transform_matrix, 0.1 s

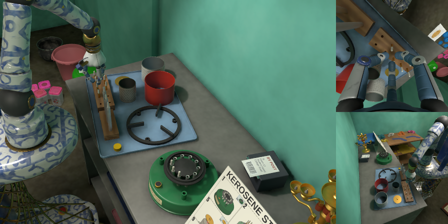R 336 265 133, -1 -1 -100, -23 97 -1, 17, tips 0 -16 147, 15 8 147, -14 8 146. Base. Camera 284 -960 1052, 22 70 -68, 96 -26 4
matrix: -0.972 -0.234 -0.006 0.336 -0.234 0.972 -0.011 0.265 0.009 -0.010 -1.000 0.133; gripper: 0.017; thumb: 0.000 -0.016 0.147; index: 0.015 0.008 0.147; middle: -0.014 0.008 0.146
base: 0.000 0.000 0.000

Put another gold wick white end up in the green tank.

matrix: -0.973 -0.231 -0.004 0.336 -0.231 0.973 -0.004 0.266 0.005 -0.003 -1.000 0.116; gripper: 0.016; index: 0.014 0.008 0.147; middle: -0.013 0.008 0.146
